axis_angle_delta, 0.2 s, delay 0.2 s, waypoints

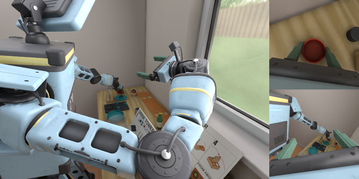R 415 -45 498, -44 89 -7, 81 43 40, 110. L 436 797 17, 38 44 -81, 76 -65 0, 63. Base. Camera 192 -586 641, 26 88 -40, 96 -29 -1

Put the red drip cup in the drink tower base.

right position: 0.0 0.0 0.0; rotation: 0.90 0.35 0.27 0.1
left position: -0.2 0.0 1.5; rotation: -0.70 -0.67 0.25 0.5; gripper: 5.3
base: -0.1 0.0 0.0
